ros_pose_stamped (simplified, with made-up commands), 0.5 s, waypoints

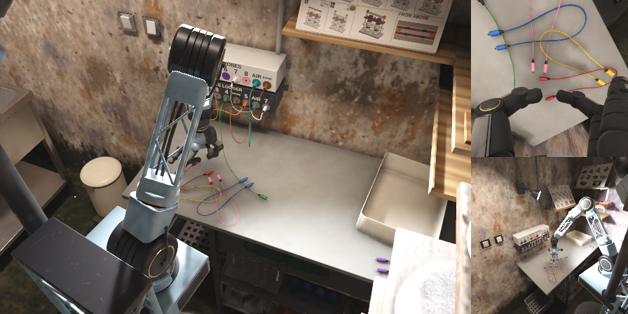R 581 193 135, 4 3 -100, -81 59 -1, 23, tips 0 -25 158, 30 117 164, 0 22 160, -30 124 157. Base. Camera -249 -486 1239, 59 37 -72, 52 -85 -2
pose: {position: {x: 0.5805, y: 0.1931, z: 0.1350}, orientation: {x: -0.455, y: 0.890, z: 0.005, w: 0.026}}
gripper: {position: 0.0234}
thumb: {thumb_x: 0.0000, thumb_y: -0.0246, thumb_z: 0.1576}
index: {index_x: 0.0303, index_y: 0.1169, index_z: 0.1637}
middle: {middle_x: 0.0000, middle_y: 0.0220, middle_z: 0.1598}
ring: {ring_x: -0.0303, ring_y: 0.1245, ring_z: 0.1568}
base: {forward: 0.0000, left: 0.0000, turn_left: 0.000}

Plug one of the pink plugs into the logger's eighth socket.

pose: {position: {x: 0.5957, y: 0.1909, z: 0.0928}, orientation: {x: -0.485, y: 0.873, z: 0.032, w: 0.033}}
gripper: {position: 0.0232}
thumb: {thumb_x: 0.0000, thumb_y: -0.0245, thumb_z: 0.1576}
index: {index_x: 0.0303, index_y: 0.1251, index_z: 0.1572}
middle: {middle_x: 0.0000, middle_y: 0.0223, middle_z: 0.1596}
base: {forward: 0.0003, left: 0.0000, turn_left: -0.001}
